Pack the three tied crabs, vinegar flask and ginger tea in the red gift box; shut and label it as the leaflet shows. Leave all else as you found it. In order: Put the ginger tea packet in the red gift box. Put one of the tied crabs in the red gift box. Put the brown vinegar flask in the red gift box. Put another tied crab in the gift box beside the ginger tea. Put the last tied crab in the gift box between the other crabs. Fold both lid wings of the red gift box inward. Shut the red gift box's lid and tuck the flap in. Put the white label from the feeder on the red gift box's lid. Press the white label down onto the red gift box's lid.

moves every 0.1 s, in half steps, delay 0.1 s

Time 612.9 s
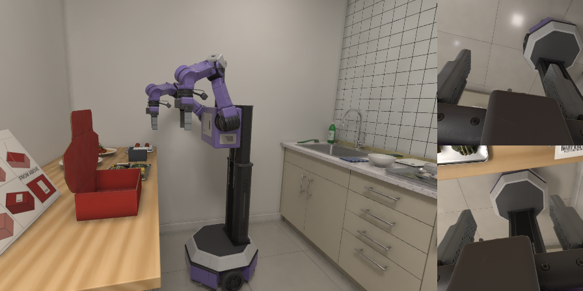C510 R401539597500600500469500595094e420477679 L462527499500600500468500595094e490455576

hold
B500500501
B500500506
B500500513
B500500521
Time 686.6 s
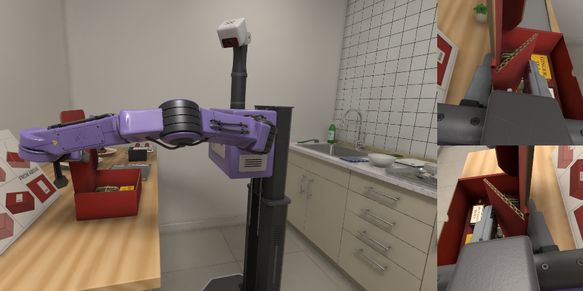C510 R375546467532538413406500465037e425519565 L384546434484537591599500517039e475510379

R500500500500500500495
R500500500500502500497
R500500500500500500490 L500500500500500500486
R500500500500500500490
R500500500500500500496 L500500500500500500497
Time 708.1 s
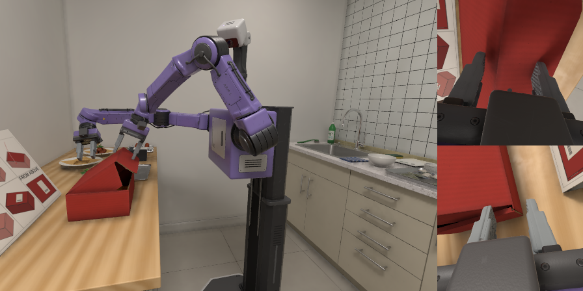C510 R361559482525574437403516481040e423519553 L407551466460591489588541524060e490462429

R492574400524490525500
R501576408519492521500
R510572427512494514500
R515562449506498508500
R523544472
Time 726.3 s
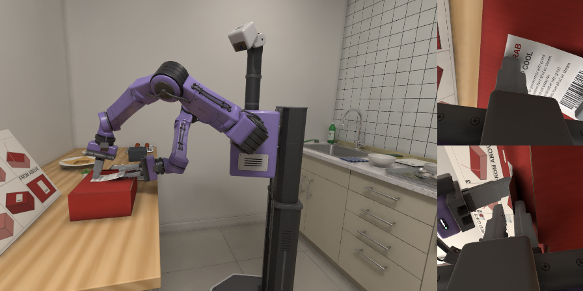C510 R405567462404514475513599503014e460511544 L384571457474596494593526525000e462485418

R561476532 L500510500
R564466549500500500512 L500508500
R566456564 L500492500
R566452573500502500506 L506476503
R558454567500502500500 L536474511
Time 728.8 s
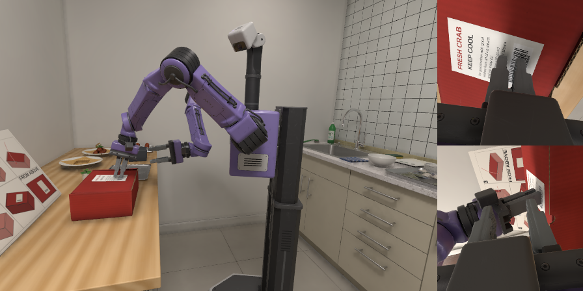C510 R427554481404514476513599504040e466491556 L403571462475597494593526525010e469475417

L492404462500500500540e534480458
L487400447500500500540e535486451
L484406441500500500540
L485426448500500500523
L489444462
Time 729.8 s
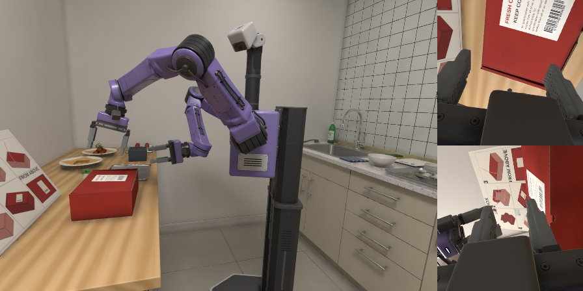C510 R427554481404514476513599504040e466491556 L399544449475596494593526525094e480470406

hold
hold
hold
hold
hold
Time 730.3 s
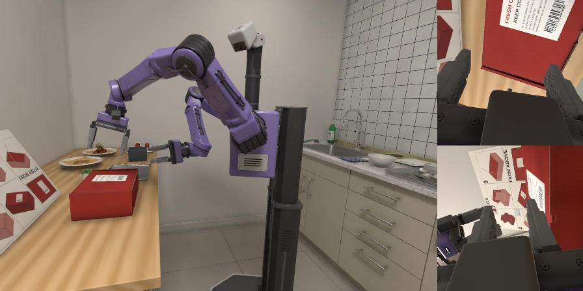C510 R427554481404514476513599504040e466491556 L399544449475596493593526525094e480470406

hold
hold
hold
hold
hold
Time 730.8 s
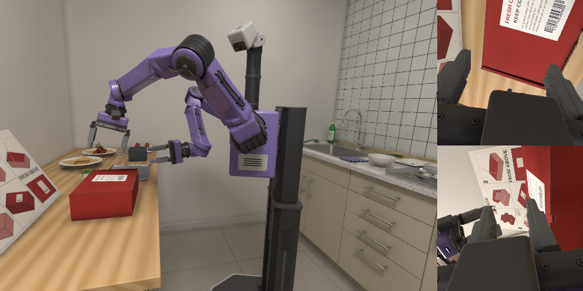C510 R427554481404514476513599504040e466491556 L399544449475596493593526525094e480470406

done
